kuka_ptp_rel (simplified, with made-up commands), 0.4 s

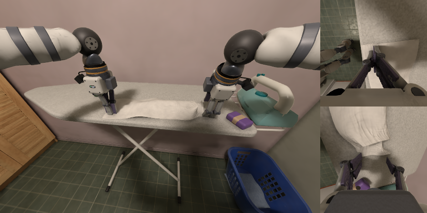R joints 145 35 68 98 -84 -75 -25, 515 -160 909, 37 -2 -93, 93 -7 37, 69. L joints 142 40 69 86 -68 -91 -52, 474 226 898, 0 0 -100, 100 -7 0, 0. Torso joints 378. Camera 152 6 1154, 82 6 -57, 7 -100 0

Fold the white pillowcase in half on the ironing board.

R: PTP_REL {A1 0.52, A2 0.52, A3 2.08, A4 -1.20, A5 0.95, A6 -2.46, A7 -1.51}
R: GRIP(69.6)
L: PTP_REL {A1 0.01, A2 0.07, A3 0.00, A4 0.04, A5 -0.01, A6 0.01, A7 -0.02}
L: GRIP(0.2)
